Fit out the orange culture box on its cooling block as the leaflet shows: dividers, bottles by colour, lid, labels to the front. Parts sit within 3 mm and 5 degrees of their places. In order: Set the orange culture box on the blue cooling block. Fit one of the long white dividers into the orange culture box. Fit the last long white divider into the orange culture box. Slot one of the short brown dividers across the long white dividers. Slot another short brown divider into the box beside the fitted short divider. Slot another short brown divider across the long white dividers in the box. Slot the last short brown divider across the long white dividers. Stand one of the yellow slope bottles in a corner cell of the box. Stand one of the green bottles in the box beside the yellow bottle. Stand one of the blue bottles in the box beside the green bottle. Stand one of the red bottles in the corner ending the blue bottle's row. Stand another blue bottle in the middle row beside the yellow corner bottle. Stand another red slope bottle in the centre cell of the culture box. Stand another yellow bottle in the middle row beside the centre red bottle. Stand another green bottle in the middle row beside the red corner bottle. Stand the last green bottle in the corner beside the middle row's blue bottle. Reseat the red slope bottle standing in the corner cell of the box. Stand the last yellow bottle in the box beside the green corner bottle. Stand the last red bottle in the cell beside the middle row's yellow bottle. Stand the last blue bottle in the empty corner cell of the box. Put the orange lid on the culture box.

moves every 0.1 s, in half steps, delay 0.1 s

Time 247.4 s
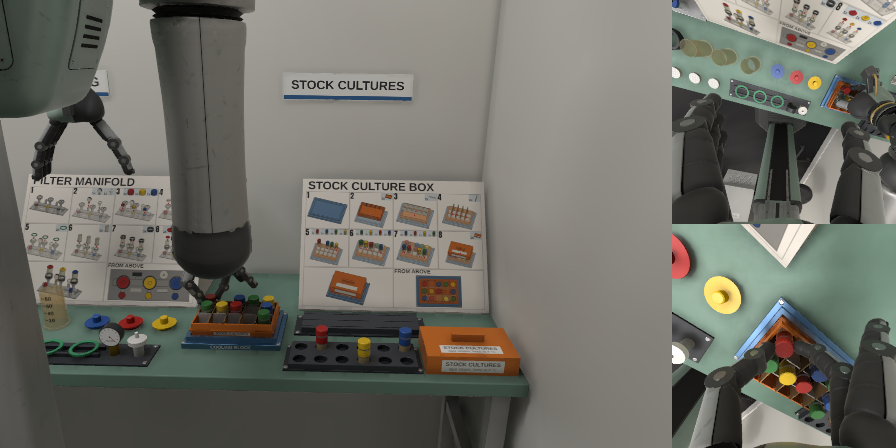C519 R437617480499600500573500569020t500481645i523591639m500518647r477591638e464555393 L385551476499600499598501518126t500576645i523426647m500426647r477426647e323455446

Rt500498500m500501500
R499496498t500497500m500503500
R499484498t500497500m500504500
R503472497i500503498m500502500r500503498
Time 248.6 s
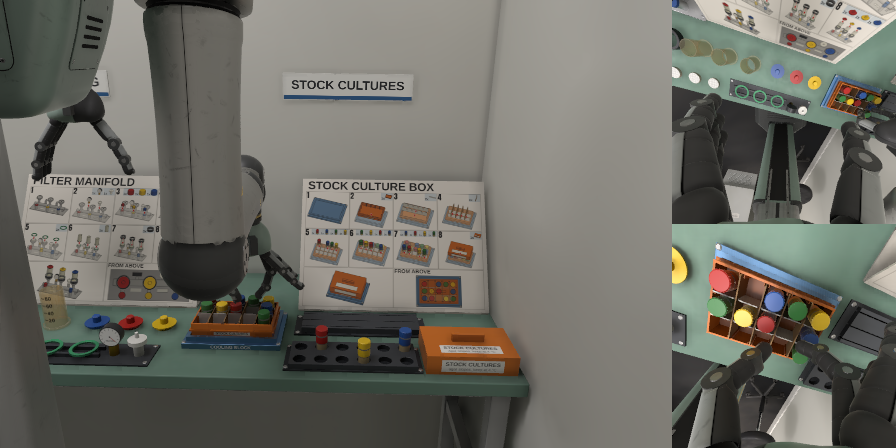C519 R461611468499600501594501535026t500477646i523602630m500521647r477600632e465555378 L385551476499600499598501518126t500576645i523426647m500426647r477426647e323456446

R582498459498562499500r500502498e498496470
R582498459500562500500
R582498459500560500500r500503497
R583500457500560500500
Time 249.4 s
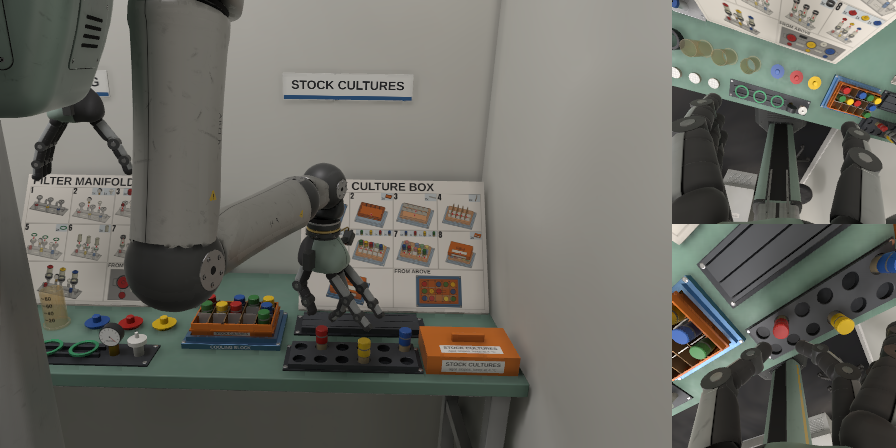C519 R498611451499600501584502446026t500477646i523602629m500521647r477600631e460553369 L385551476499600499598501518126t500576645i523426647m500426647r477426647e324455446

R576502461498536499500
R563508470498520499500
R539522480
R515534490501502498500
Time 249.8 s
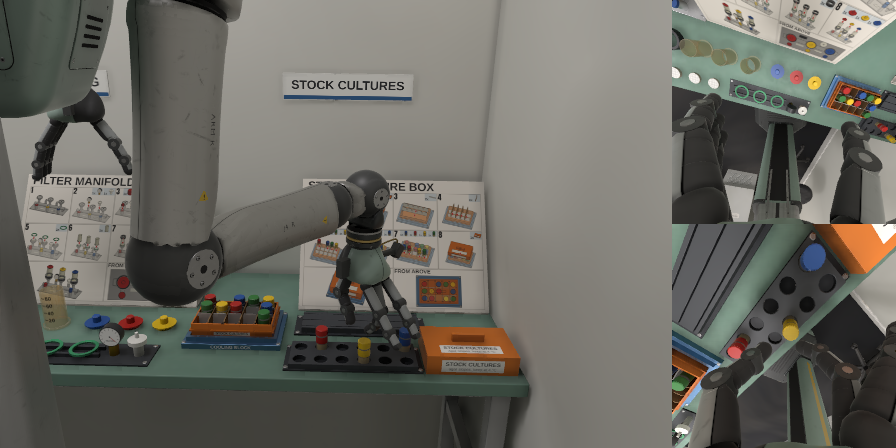C519 R514612444498600501569502428026t500477646i523602629m500521647r477600631e458553373 L385551476499600499598501518126t500576645i523426647m500426647r477426647e324456446

R502534494
R499528498
R499514498
hold
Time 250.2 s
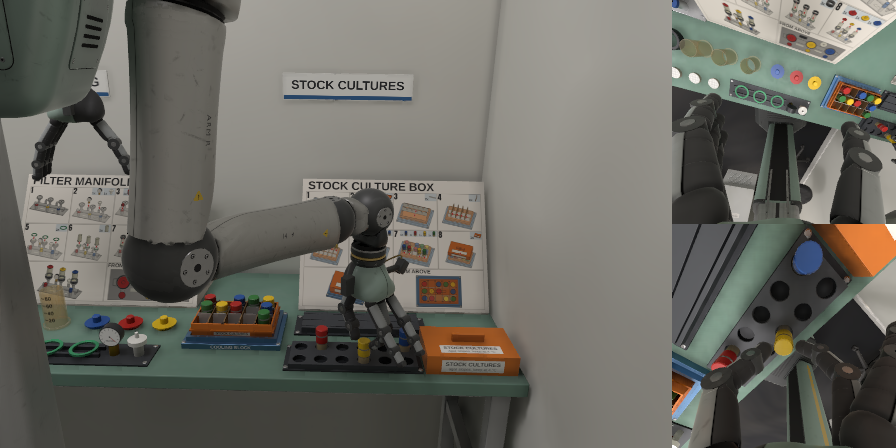C519 R515619443499600501569501428026t500477646i523602629m500521647r477600631e456554375 L385551476499600499598501518126t500576645i523426647m500426647r477426647e324456446

R501498498
hold
Rt500503500m500497500r500502498
R498498499500502500500t500507500m500494500
R499498498500504500500
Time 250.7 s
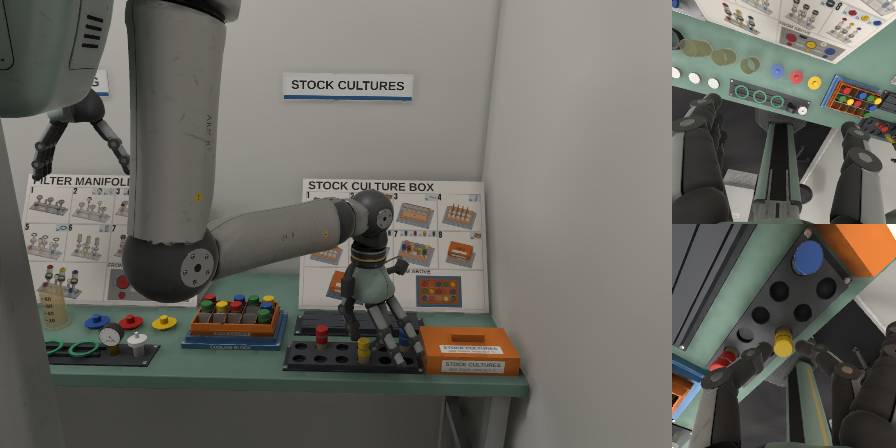C519 R515620443499600501569501427024t500478645i523602629m500520647r477600631e456554375 L385551476499600499598501518126t500576645i523426647m500426647r477426647e324455446

Rt500507499m500494499
R499496498t500503499m500495498
R499484498t500506497i500496504m500489495r500501499
R500466500t500508496i500494505m500484493r500497503
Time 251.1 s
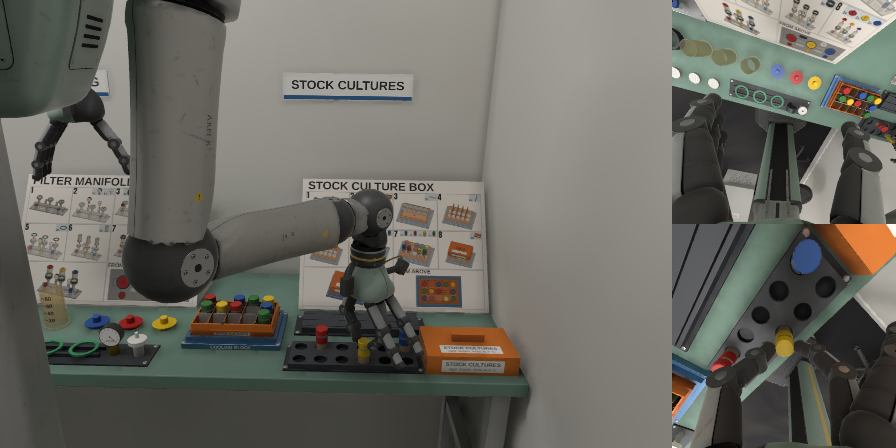C519 R515619443499600501568501426019t500481646i523602629m500518647r477600632e457554375 L385551476499600499598501518126t500576645i523426647m500426647r477426647e324455446

R500438500t500509496i500494505m500485494r500494505
R496420499i500494505r500493505
R483430501i500494505r500494505
R466454511t500509497i500493505m500486495r500495503e512500487
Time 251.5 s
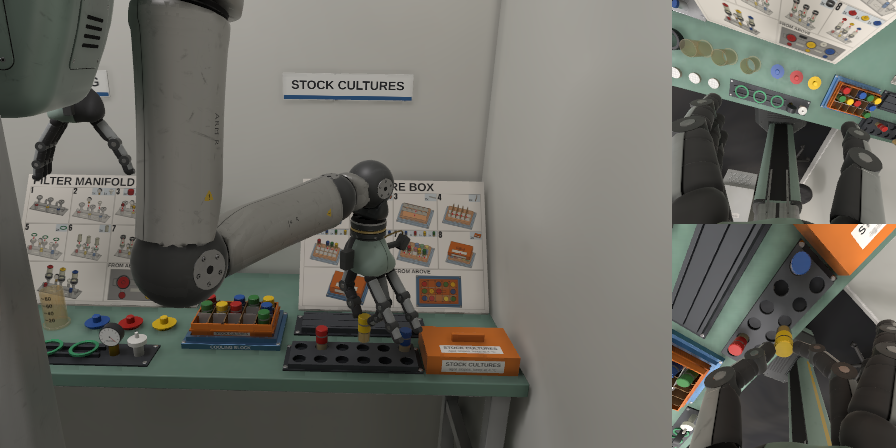C519 R514606443499600501568501426017t500482645i523596635m500517646r477593637e460553372 L385551476499600499598501518126t500576645i523426647m500426647r477426647e324455446

R438478522i500493505r500494504e507498483
R414492532500498500500e512496480
R400498536i500496503r500494503
R393498538
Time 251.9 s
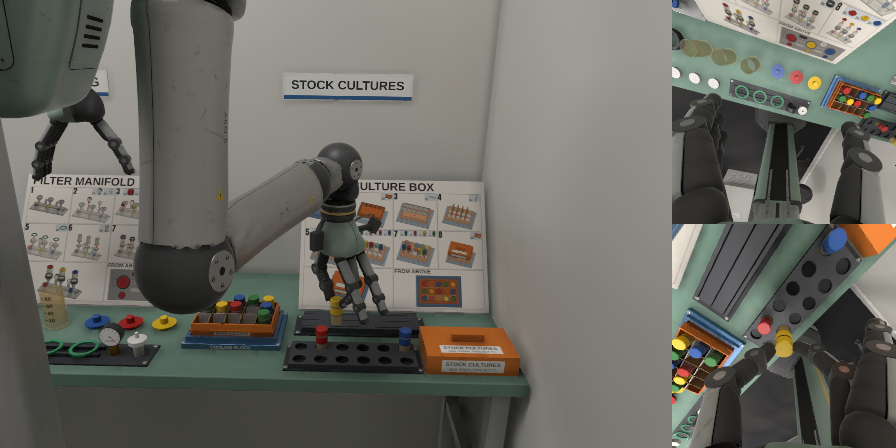C519 R499601449500600500568501427017t500482645i523589640m500517646r477587641e462553368 L385551476499600499598501518126t500576645i523426647m500426647r477426647e324455446

R393498538i500499501
R395500539i500501499r500496502
R393500538501498502500r500495502
R398498537
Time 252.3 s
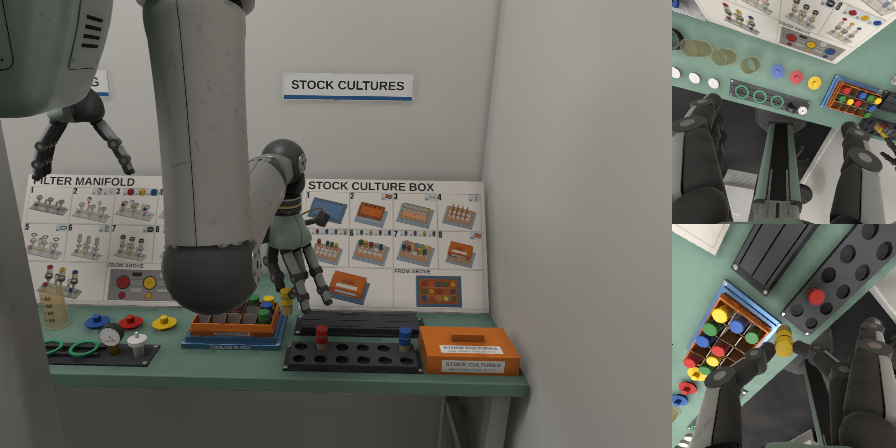C519 R476602458500600500568500427017t500482645i523587642m500517646r477582643e470553367 L385551476499600500598501518126t500576645i523426647m500426647r477426647e324456446

R417502530
R442506521
R468516512
R489524503
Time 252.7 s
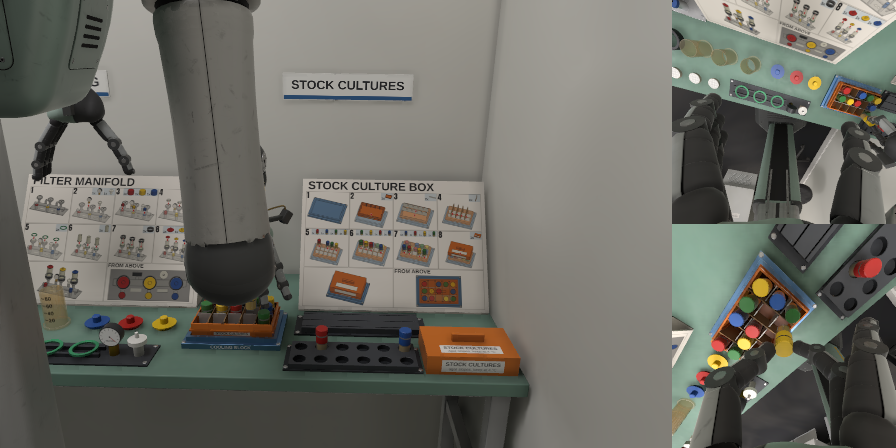C519 R460603464499600501569501428017t500482645i523584643m500517646r477578645e473554374 L385552476499600499598501518126t500576645i523426647m500426647r477426647e324456446

R499516498
R501504498
hold
hold
R498514499499500498500t500508497m500487496r500499501
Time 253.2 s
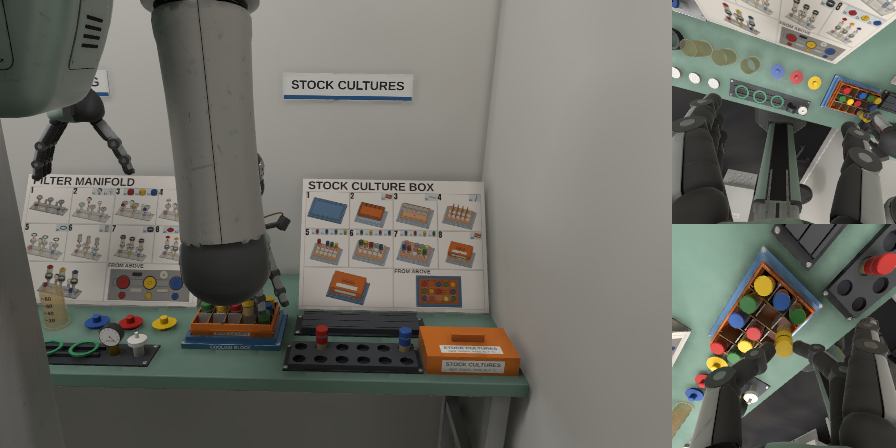C519 R460606464499600501569501427017t500482645i523584643m500517646r477578645e472554374 L385551476499600500598501518126t500576645i523426647m500426647r477426647e323455446

R498528499t500507498m500489497
R501538498499500498500t500506498i500505497m500491497r500501500
R501542498t500505498i500506496m500492497r500503498
R499534498i500507495r500505497
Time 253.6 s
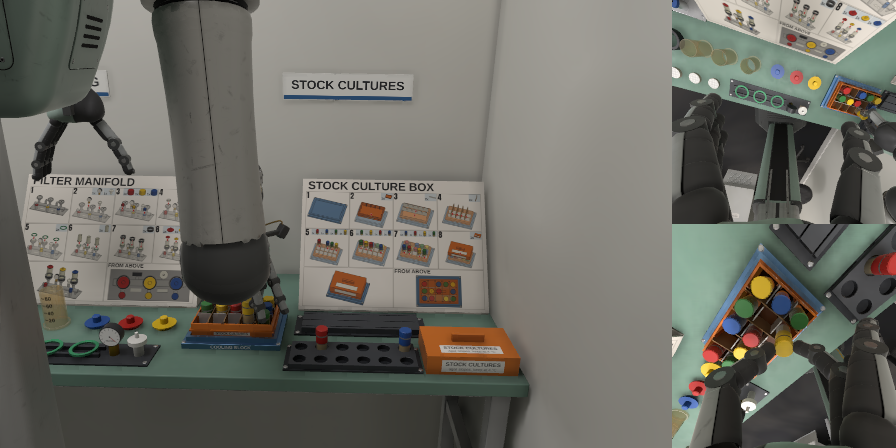C519 R460611464500600500569500427018t500482645i523585643m500517647r477578645e472554375 L385551476499600499598501518126t500576645i523426647m500426647r477426647e323455446

R499520498t500504499i500506496m500493498r500507496
Ri500506495r500507496
Ri500507495m500494498r500506497
Rt500504499r500505497
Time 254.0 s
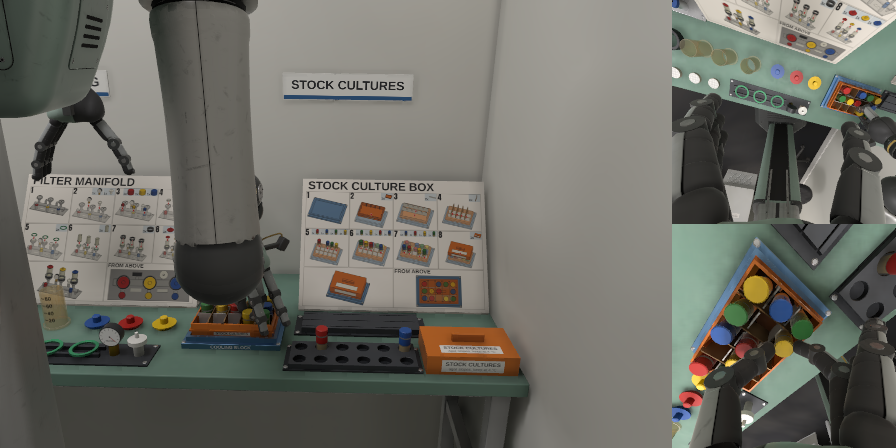C519 R459617464500600500569499427018t500481645i523590640m500517647r477584642e470554375 L385551476499600499598501518126t500576645i523426647m500426647r477426647e324455446

R501500498i500505496r500504498
Rt500503499i500503497m500496499
R501500498500498500500t500501500i500501500m500499500r500499500
R501500498500496500500t500499500i500499501m500501500r500497501
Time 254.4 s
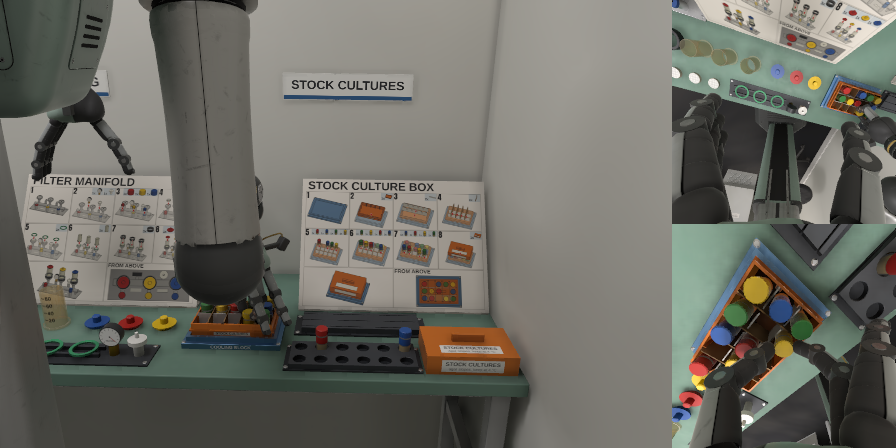C519 R460617464500600500569499428018t500481645i523591638m500517647r477590639e470554375 L385551476499600499598501518126t500576645i523426647m500426647r477426647e324455446

hold
Rt500499500m500501500r500499501
R499498498t500499500m500501500
R499496498t500497500m500503500
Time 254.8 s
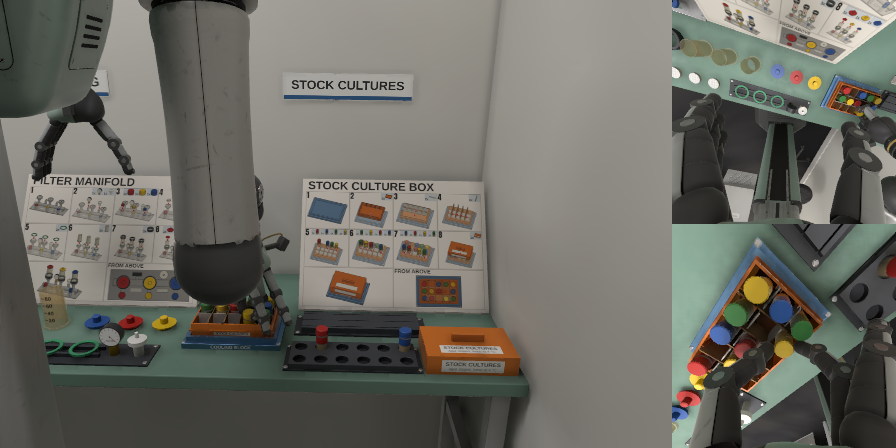C519 R460617464500600500570499429021t500480645i523591639m500519647r477587640e470554375 L385551476499600499598501518126t500576645i523426647m500426647r477426647e324456446

R501482498
R503470497i500504497m500502500r500504497
R517468492t500499500i500507495r500510494
R537474488i500505496m500499500r500511493
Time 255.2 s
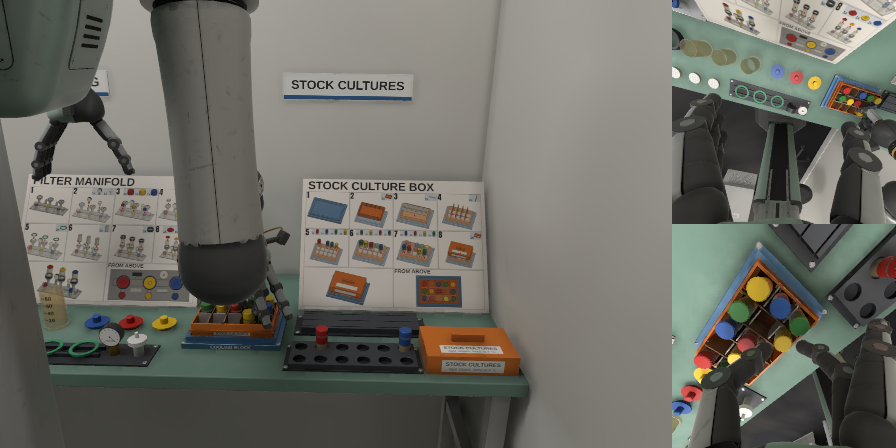C519 R460613464501600500570499429026t500477645i523592638m500521647r477588639e471554375 L385551476499600499598501518126t500576645i523426647m500426647r477426647e324455446

R566484479i500505496r500510493
R589494471501502502500t500501499i500506495r500506495
R603498467i500507494r500504496
R603500467e462500493
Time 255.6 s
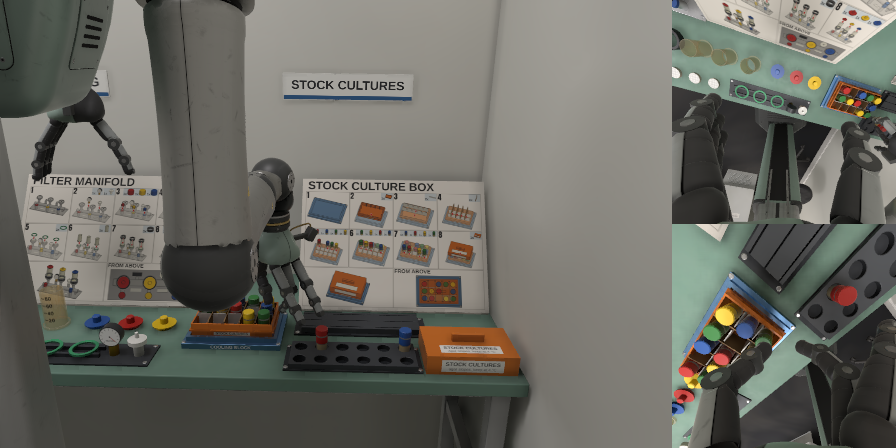C519 R476610459499600500570501428025t500478645i523599633m500520647r477600631e469553370 L385551476499600499598501518126t500576645i523426647m500426647r477426647e324455446

R591502472501502498500r500502498
R571508479
R543522487r500502498
R519534493500500500500r500504496
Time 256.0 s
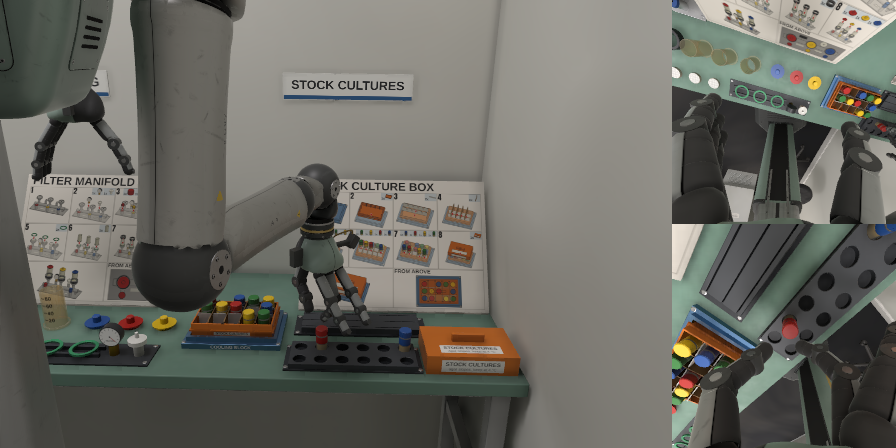C519 R494612454499600501569501428024t500478645i523603629m500520647r477599632e461553370 L385551476499600499598501518126t500576645i523426647m500426647r477426647e323456446

R505536495
R501530498r500503498
R499516498
R499504498r500504496
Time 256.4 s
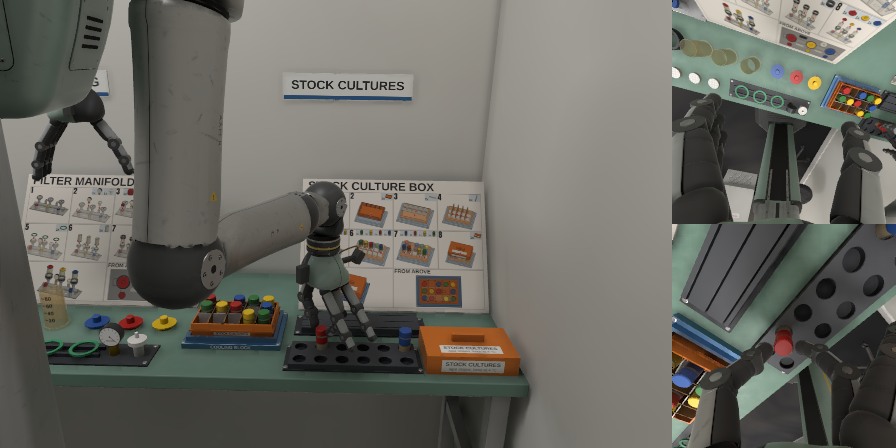C519 R496619454499600500569501428024t500478645i523603629m500520647r477600632e459553372 L385551476499600499598501518126t500576645i523426647m500426647r477426647e324456446

Rr500502498
hold
Rt500501500m500497499
R499498498500502500500t500504500m500494499
R499498498500504500500
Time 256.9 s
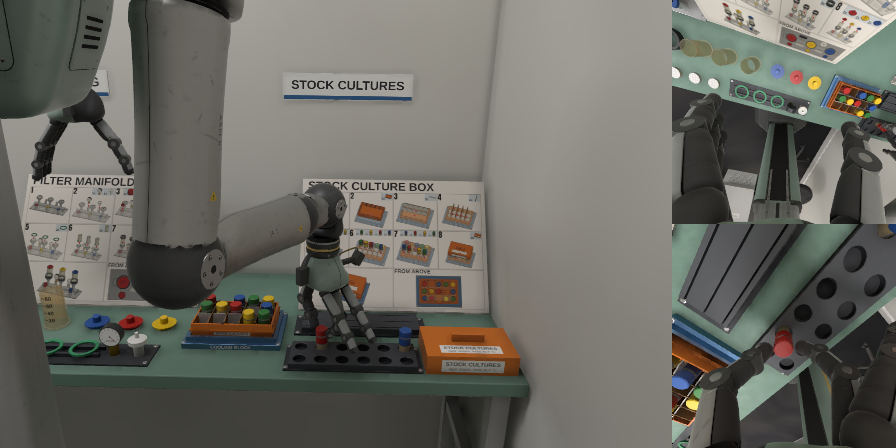C519 R496620454499600500569501428024t500478645i523603629m500520647r477602629e459553371 L385551476499600499598501518126t500576645i523426647m500426647r477426647e324456446

Rt500504500m500495500
R501496498t500501500i500499501m500497499
R501484498t500504498i500497503m500492496r500496503
R500468500t500507497i500494505m500487494r500494505
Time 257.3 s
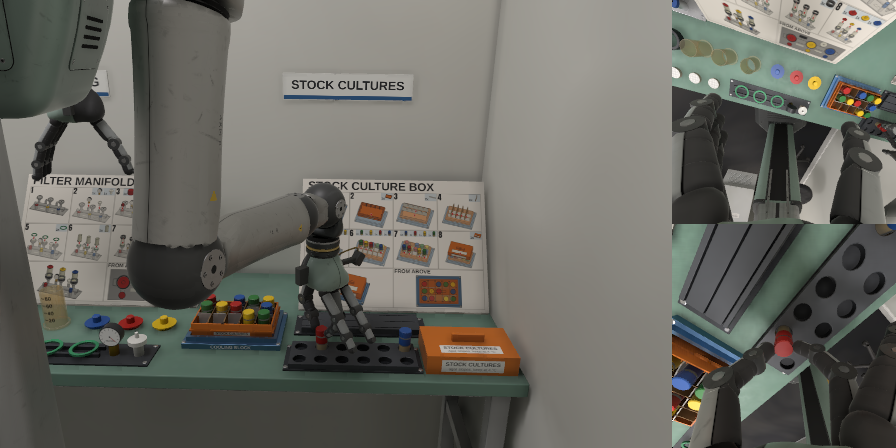C519 R496619454499600500568501426019t500480645i523603629m500517647r477602629e459553371 L385551476499600499598501518126t500576645i523426647m500426647r477426647e324456446

R498442499t500508497i500493506m500488495r500494505
R496426499i500493505r500494505
R490432499t500508497i500494505r500494505
R475450501500500500500i500493505r500493505
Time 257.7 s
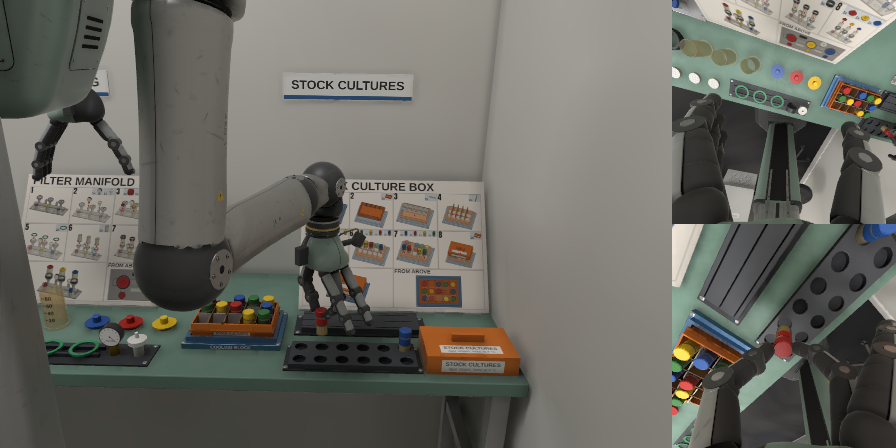C519 R495608454499600501568501426018t500480644i523596635m500516646r477596634e462553370 L385551476499600499598501518126t500576645i523426647m500426647r477426647e324456446

R450472509i500493504r500493504
R423490515r500493504
R405498519500498500500i500495503r500493504
R398498521i500493504r500493504
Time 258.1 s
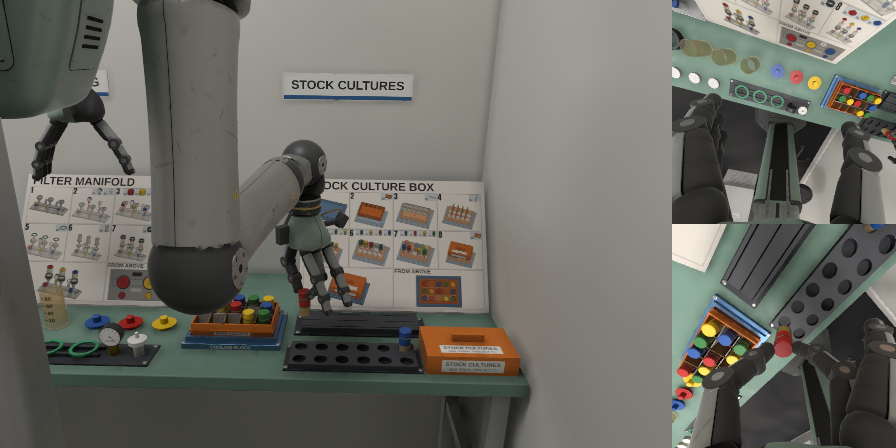C519 R485602456499600501568501426017t500481644i523587640m500516646r477588640e467553368 L385551476499600499598501518126t500576645i523426647m500426647r477426647e324456446

R396498520i500493504r500493504
R394500522499498502500e508504529
R398500521
R403498520
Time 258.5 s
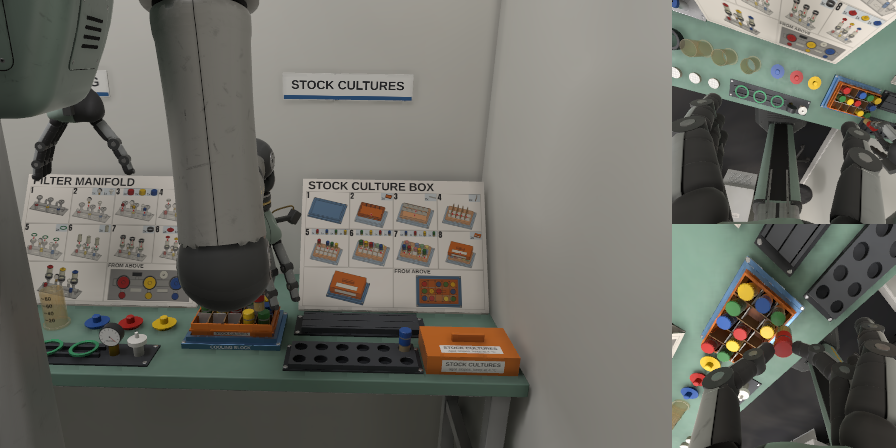C519 R463602461500600500569500427017t500481644i523581644m500516646r477581644e472553371 L385551476499600500598501518126t500576645i523426647m500426647r477426647e324456446

R425502514
R448508508
R472518502
R489522501
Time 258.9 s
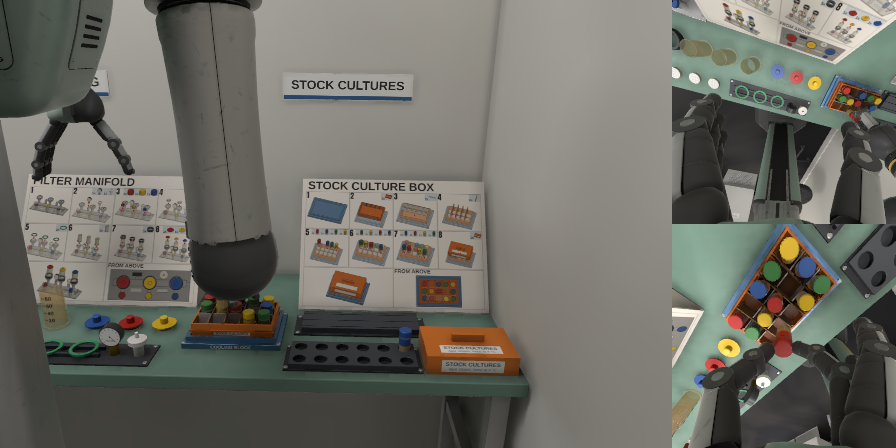C519 R446603464500600500569500427017t500481644i523580644m500516646r477580645e473554378 L385552476499600499598501518126t500576645i523426647m500426647r477426647e324455446

R499516498
hold
hold
hold
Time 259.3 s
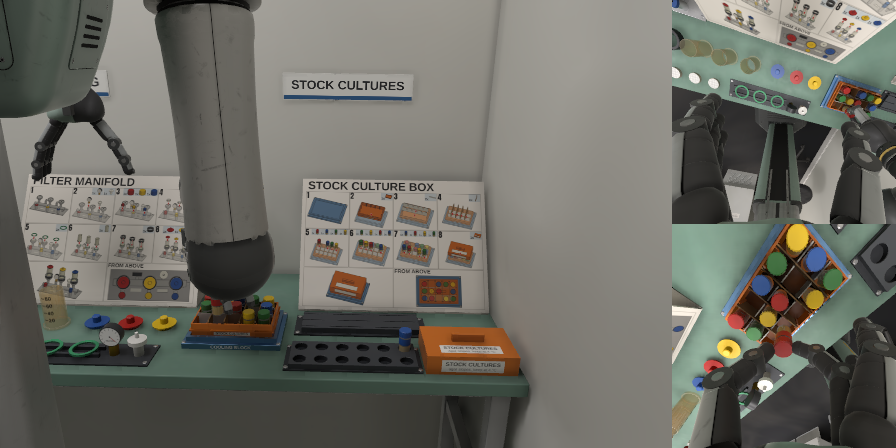C519 R445606464499600500569501428017t500481644i523580644m500516646r477580645e472554378 L385551476499600500598501518126t500576645i523426647m500426647r477426647e323455446

R501512498t500506498i500499500m500491497r500499500
R501528496502500501500t500505498m500493498
R501540496t500504499i500500499m500494499r500501499
R501542498i500503498m500495499r500504498
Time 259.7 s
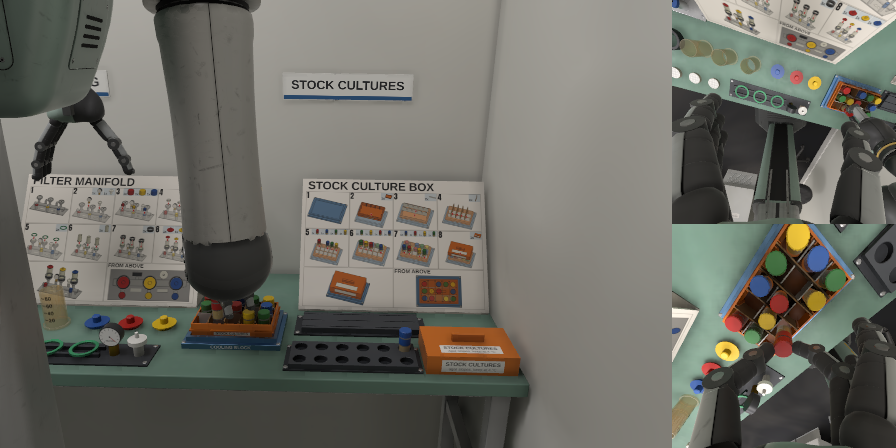C519 R445609464499600500569501427018t500481644i523579645m500516646r477579645e471554377 L385551476499600499598501518126t500576645i523426647m500426647r477426647e323455446

R501532498t500503500i500506497r500506497
R501518498t500503499i500507497m500495498r500507497
R501508498i500507497r500506497
Rt500503499i500505497m500496499r500505497
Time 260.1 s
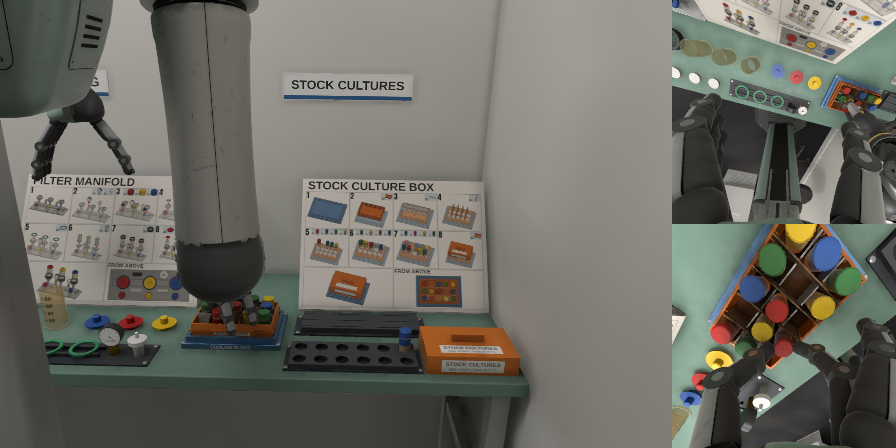C519 R445616464499600501569501428019t500480645i523584642m500517647r477584642e470554377 L385551476499600499598501518126t500576645i523426647m500426647r477426647e324455446

Ri500504497r500504497
Ri500503498
Rt500502499m500497499
R499500498500498500500t500501500i500499501m500499500r500499501
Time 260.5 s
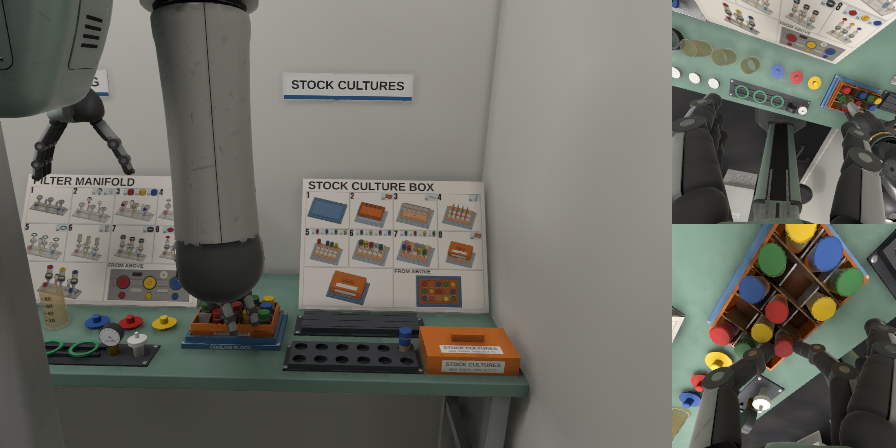C519 R445617464499600501569501428019t500480645i523589639m500517647r477589639e469554377 L385551476499600500598501518126t500576645i523426647m500426647r477426647e324455446

R499500498500496500500t500499500m500501500r500498502
hold
Rt500499500m500501500
Rt500498500m500501500
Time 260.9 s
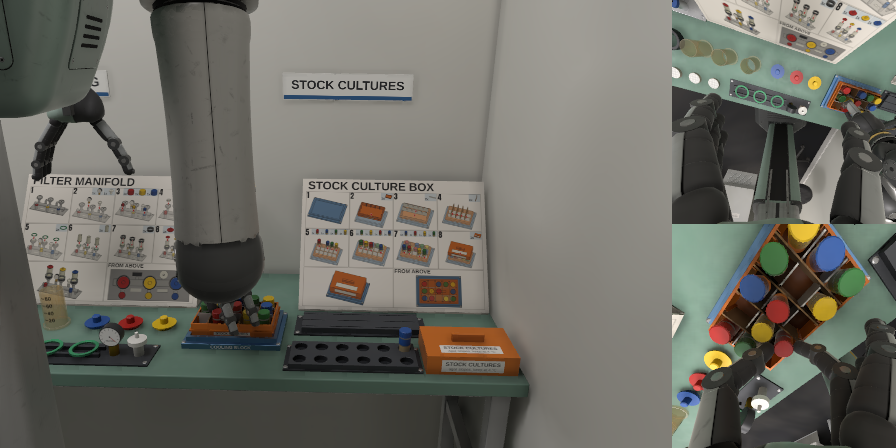C519 R445617464499600501570501429021t500480645i523589640m500518647r477589640e469554377 L385551476499600499598501518126t500576645i523426647m500426647r477426647e324455446

R501496498
R501484498
R502472499i500506496m500501500r500506495
R516468496i500510493r500509494
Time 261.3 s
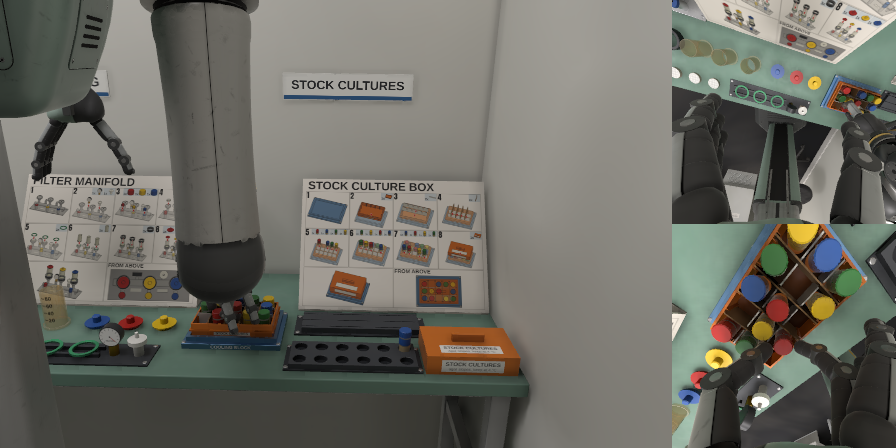C519 R445615464499600501570501429023t500478645i523589640m500519647r477588640e470554377 L385551476499600499598501518126t500576645i523426647m500426647r477426647e324455446

R533472493i500511492m500501500r500510493
R561484490i500509493r500510493
R582494488r500506495
R598498486i500503497
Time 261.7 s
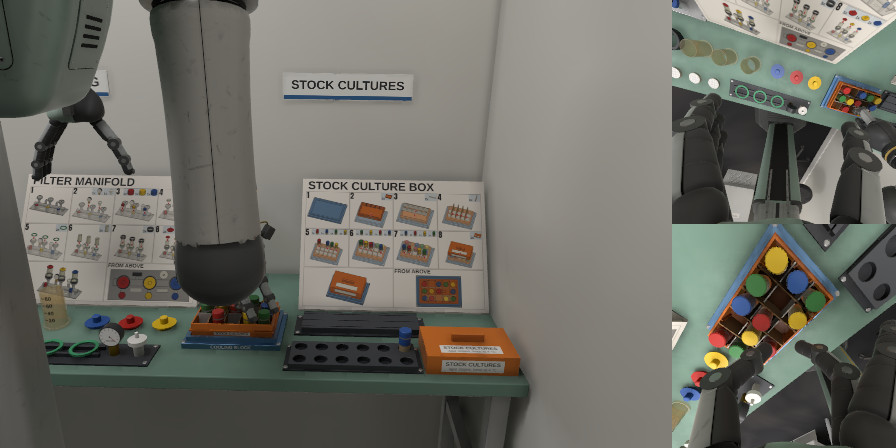C519 R455610463499600501570501429025t500478645i523600631m500520647r477599633e470554374 L385551476499600499598501518126t500576645i523426647m500426647r477426647e324455446

R604498484r500503497
R604498484i500501499
R606498485501502498500
R604498486r500503497
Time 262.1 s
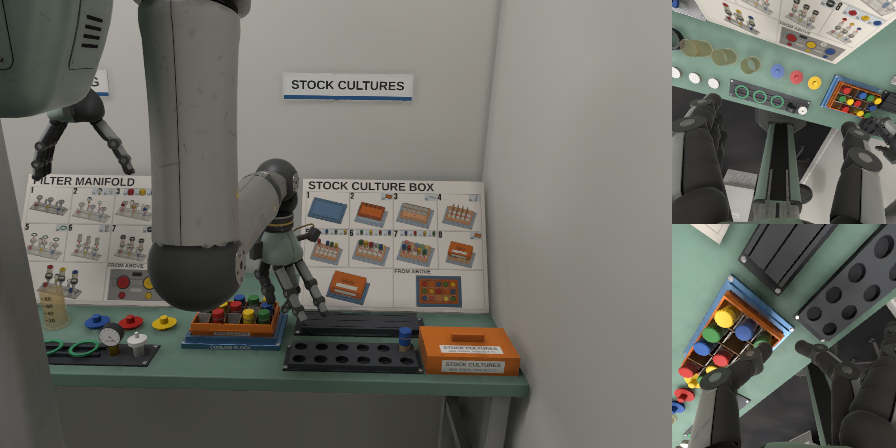C519 R478610460498600501570502429025t500478645i523602629m500520647r477600632e465553370 L385551476499600500598501518126t500576645i523426647m500426647r477426647e323455446

R604500486e482504526
R604500484
R606498485
R606496485
